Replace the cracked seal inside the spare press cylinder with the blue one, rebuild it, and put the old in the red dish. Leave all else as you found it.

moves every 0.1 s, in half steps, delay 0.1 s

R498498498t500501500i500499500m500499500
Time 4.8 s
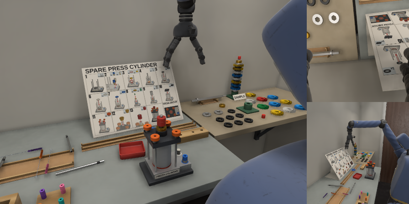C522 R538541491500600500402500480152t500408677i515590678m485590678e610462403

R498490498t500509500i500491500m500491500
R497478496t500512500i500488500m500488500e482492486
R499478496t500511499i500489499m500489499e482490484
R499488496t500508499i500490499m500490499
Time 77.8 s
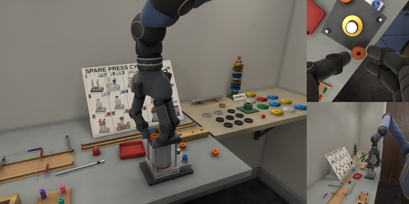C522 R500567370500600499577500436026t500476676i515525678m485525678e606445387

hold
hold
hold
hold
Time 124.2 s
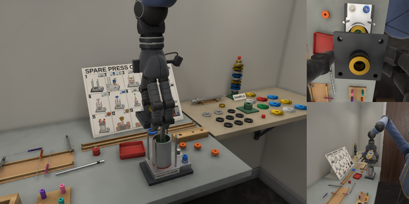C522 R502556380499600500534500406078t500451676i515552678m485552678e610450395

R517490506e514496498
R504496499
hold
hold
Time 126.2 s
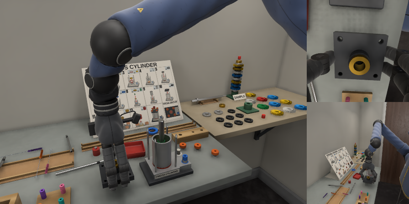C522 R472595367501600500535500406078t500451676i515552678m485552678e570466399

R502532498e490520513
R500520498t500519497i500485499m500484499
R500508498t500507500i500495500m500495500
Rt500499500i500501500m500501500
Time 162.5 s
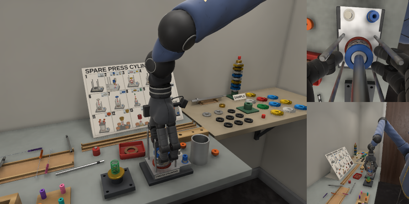C522 R505588381500600500534500406051t500462677i515537678m485536678e606455401

R497452496e517480480
R500438498e522474471
R500428498
R500428498t500499500m500501500
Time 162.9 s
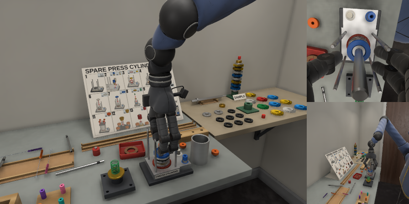C522 R505578381499600500534500406052t500462676i515537678m485536678e610451397

R498428498
R491430495e512474466
R465444482e479478464
R435462468e444486471
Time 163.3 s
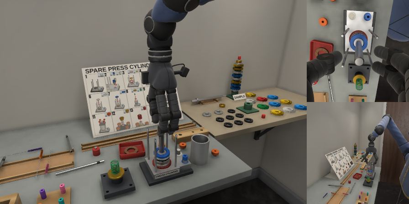C522 R505563381499600500535500406053t500461676i515537678m485537678e615445390

R414496459e415502483
R405526454e400514493
R405542454e397524498
R412548457e401528499
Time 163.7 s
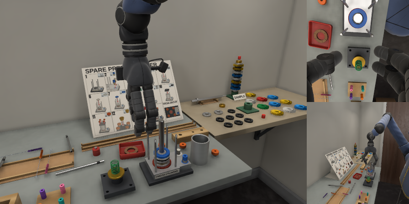C522 R488561373500600500535500406053t500461676i515537678m485537678e597445385

R435558466
R459562477
R480554488
R495536495
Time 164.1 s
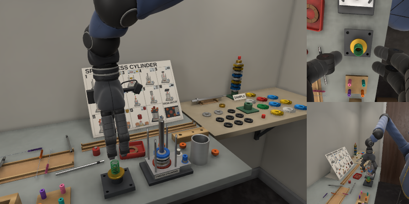C522 R473573367501600500534500406053t500461676i515537678m485537678e579451386

R501516496
R499504496
hold
hold
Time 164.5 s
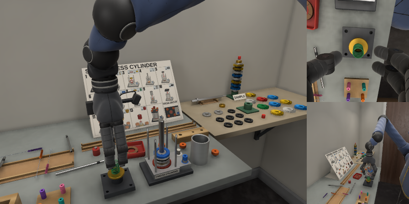C522 R473578366500600500534500406053t500461676i515537678m485537678e577453388

R500508498
R500518498
R500532498
R500542498e481518511
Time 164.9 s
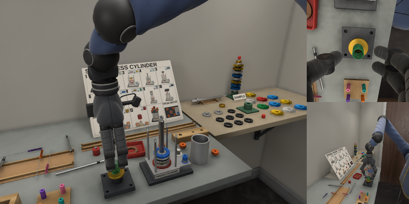C522 R473581366500600500534500406053t500461676i515537678m485537678e576455389

R500546498
R501542496
R502532498
R500520498t500504500i500496500m500496500
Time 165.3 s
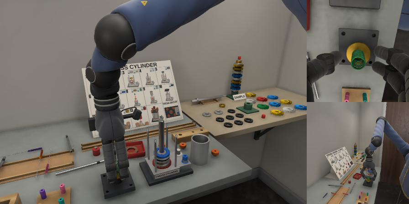C522 R473590366500600500534500406053t500461676i515537678m485537678e573459392

R500508498t500512500i500488500m500488500
Rt500512500i500488500
Rt500504500i500498500m500498500
Rt500503498i500498498m500500499
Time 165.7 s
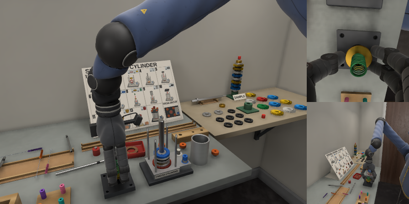C522 R473593366500600500534500406039t500468677i515530679m485529678e572460393

Rt500509496i500494497m500496498
Rt500512496i500490497m500492498
Rm500492498
Rt500512497i500488498m500490498
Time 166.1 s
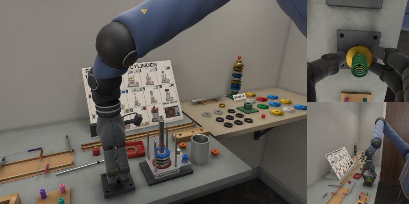C522 R473593366500600500534500406038t500470676i515531678m485530678e572460393

hold
Ri500488497
R500496498
R500488498
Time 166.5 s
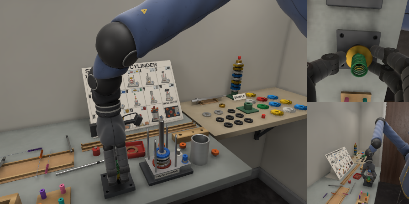C522 R473593366500600500534500406037t500469676i515530678m485529678e572460393

R498476498
R498462498
R500450498
R502436500e521470475
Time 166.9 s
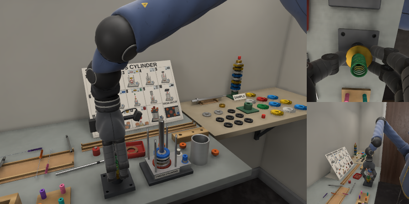C522 R473589366500600500534500406037t500469676i515530678m485529678e574458392

R504426499e526464470
R514420502e537464473
R526418511
R541422519
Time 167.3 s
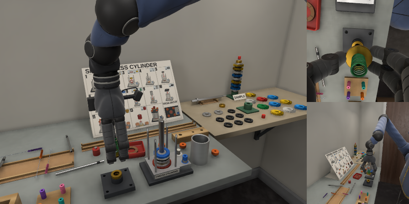C522 R474574366500600500534500406037t500469676i515530678m485529678e581451386

R556436525
R566450530
R573460533e576480496
R573468533
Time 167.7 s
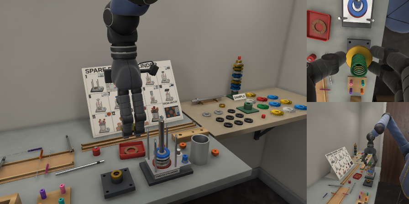C522 R486560372499600500535500406037t500469676i515530678m485529678e597445385

R570472529
R560482526
R547490520
R528502510
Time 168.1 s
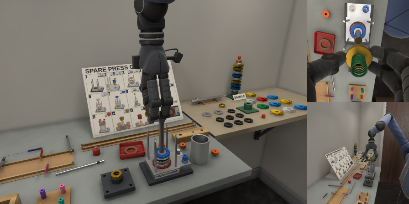C522 R502554379499600500535500406037t500469676i515530678m485529678e614443386

R510514503502500498500e504500501
R502512498
hold
R500498498
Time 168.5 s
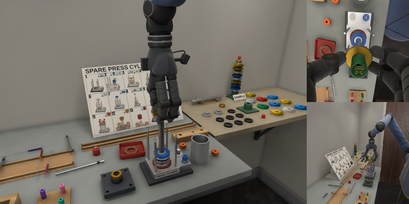C522 R505556381500600500535500406037t500469676i515530678m485529678e617443386

hold
hold
hold
R498508498
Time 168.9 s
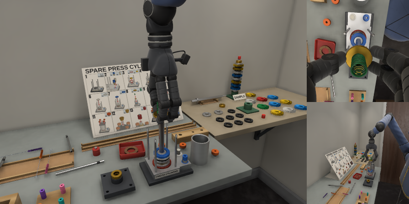C522 R506556381500600500535500406037t500469676i515530678m485529678e617443386

R498518498
R498522498
R500522498
R499530496
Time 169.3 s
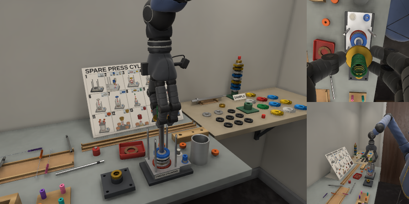C522 R505560381500600500534500406037t500469676i515530678m485529678e615444388

R499542496
R500560498e480524529
R500574498e476528531
R499572496e476530533
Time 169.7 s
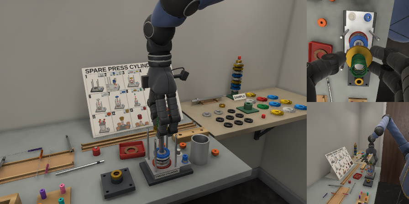C522 R505570381500600500535500406037t500469676i515530678m485529678e612448393

R499560496e478528531
R500540498e485520522
R500524498
R500514498
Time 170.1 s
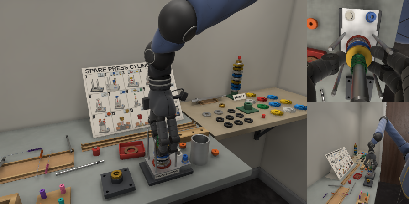C522 R505583381500600500535500406037t500469676i515530678m485529678e607453399

R500512498
hold
hold
R500498498
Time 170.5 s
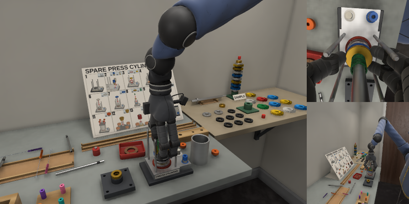C522 R505586381500600500535500406037t500469676i515529678m485528678e606454400

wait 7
Rt500512497i500490497m500492498
Rt500506499i500495499m500496499
Rt500499500i500501500m500501500
Rt500499500i500502500m500502500
Rt500497500i500503500m500503500
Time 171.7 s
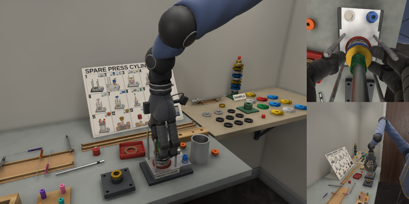C522 R506586381500600500535500406039t500468676i515530678m485529678e607454400

Rt500497500i500503500m500504500
Rt500494500i500505500m500507500
hold
Rt500497500
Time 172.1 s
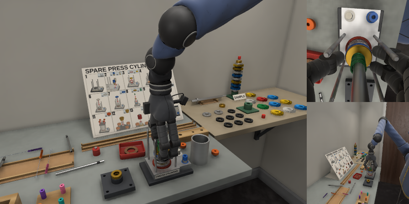C522 R506586381500600500535500406047t500464677i515534678m485534678e606454400

hold
Ri500501500
R497490496
R497476496
R497458496
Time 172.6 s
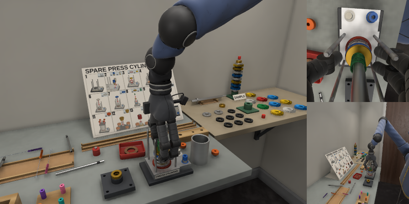C522 R505585381500600500535500406053t500461676i515537678m485538678e607454400

R500440498
R500428498e524472469
R500424498t500499500i500501500m500501500e524470465
R508426501t500494500i500506500m500506500e530474470
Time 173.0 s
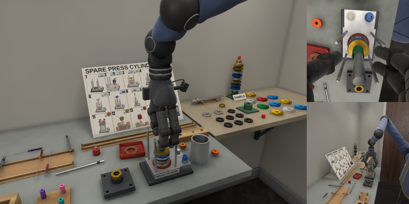C522 R506574381500600500535500406053t500461676i515537678m485538678e611449395

R523430507e543478474
R553452519e565488485
R587484531t500498500e589500500
R606514538e601512513
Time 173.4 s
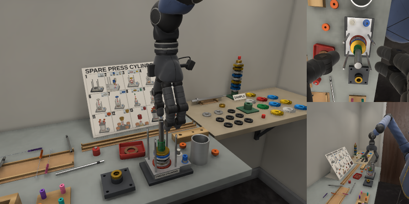C522 R511560384499600500535501406064t500456676i515542678m485543678e622444389

R606528538e595520518
R585546529e570526525
R555564517e534530532
R527564507e506526531
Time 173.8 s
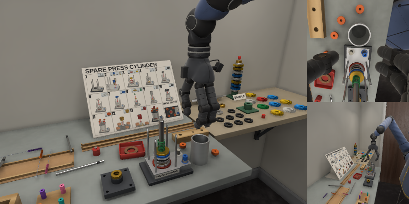C522 R533566392499600500535500406065t500455676i515543678m485543678e643448393

R508548501e495520525
R502526498e494512515
hold
hold
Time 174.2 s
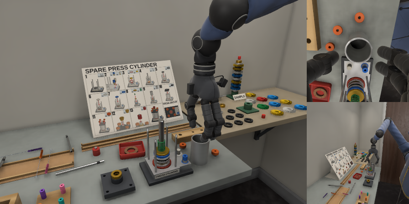C522 R537577393500600500535500406065t500455676i515543678m485543678e643453398

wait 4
R498498498
hold
hold
R500500498
